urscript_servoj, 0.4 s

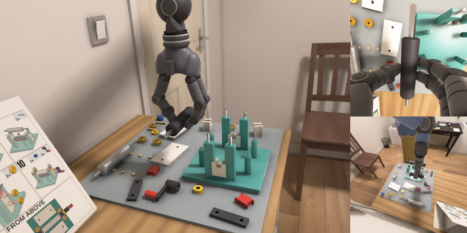R joints 112 19 -120 95 -65 17 7, 809 -44 150, 1 0 -100, -93 38 -1, 25, tips 0 -24 175, 15 24 178, -15 24 178. Torso joints 714. Camera 778 612 429, 7 -92 -38, -100 -4 -8
servoj([1.9479, 0.3289, -2.0919, 1.6609, -1.1430, 0.3005, 0.1267])
rq_move(213)
set_thumb([0.000, -0.024, 0.175])
set_index([0.015, 0.024, 0.178])
set_middle([-0.015, 0.024, 0.178])
set_torso([0.714])

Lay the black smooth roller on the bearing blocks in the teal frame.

servoj([2.0038, 0.3854, -2.0322, 1.8880, -1.1711, 0.2844, 0.2869])
rq_move(237)
set_thumb([0.000, 0.002, 0.163])
set_index([0.015, 0.001, 0.169])
set_middle([-0.015, 0.001, 0.169])
set_torso([0.715])
